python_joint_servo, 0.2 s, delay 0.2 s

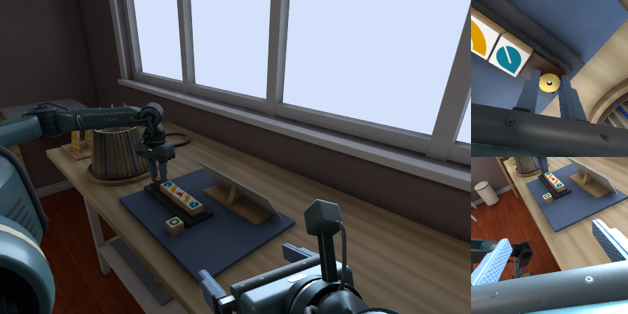R joints -13 58 43 119 -52 86 -46, 332 -307 224, 27 88 -40, 95 -31 -2, 110. L joints 80 49 -79 90 -96 93 -119, 507 273 57, -1 0 -100, -37 93 0, 26. Torso joints 290. Base. Camera 128 -500 502, 62 67 -41, 74 -68 0
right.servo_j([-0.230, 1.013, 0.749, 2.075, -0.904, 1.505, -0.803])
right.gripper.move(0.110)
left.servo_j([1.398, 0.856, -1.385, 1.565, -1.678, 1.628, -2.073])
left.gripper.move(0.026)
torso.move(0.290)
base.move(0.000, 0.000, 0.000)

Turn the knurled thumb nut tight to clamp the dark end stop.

left.servo_j([1.397, 0.861, -1.384, 1.571, -1.680, 1.622, -2.100])
left.gripper.move(0.036)
